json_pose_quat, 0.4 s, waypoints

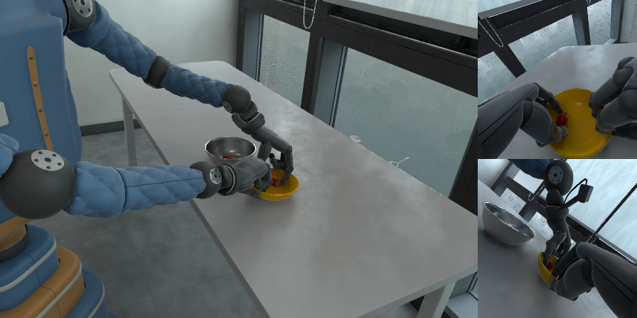R 525 281 34, 22 47 -86, 35 78 52, 0, tips 17 37 123, 24 52 125, 6 51 125, -13 42 56. L 547 365 23, 9 -24 -97, -94 -34 0, 13, tips 17 -27 124, 25 -68 125, 6 -44 75, -13 -40 67. Camera 714 -477 538, -26 84 -48, 95 32 5
{"right": {"position": [0.525, 0.281, 0.034], "rotation": [0.059, 0.202, 0.942, 0.261], "gripper": 0.000, "thumb": [0.017, 0.037, 0.123], "index": [0.024, 0.052, 0.125], "middle": [0.006, 0.051, 0.125], "ring": [-0.013, 0.042, 0.056]}, "left": {"position": [0.547, 0.365, 0.023], "rotation": [0.074, 0.812, -0.569, 0.107], "gripper": 0.013, "thumb": [0.017, -0.027, 0.124], "index": [0.025, -0.068, 0.125], "middle": [0.006, -0.044, 0.075], "ring": [-0.013, -0.040, 0.067]}}

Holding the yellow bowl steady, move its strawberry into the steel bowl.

{"right": {"thumb": [0.018, 0.048, 0.120], "index": [0.024, 0.047, 0.123], "middle": [0.006, 0.046, 0.122]}, "left": {"gripper": 0.007, "thumb": [0.017, -0.029, 0.123], "index": [0.025, -0.064, 0.124], "ring": [-0.013, -0.041, 0.067]}}
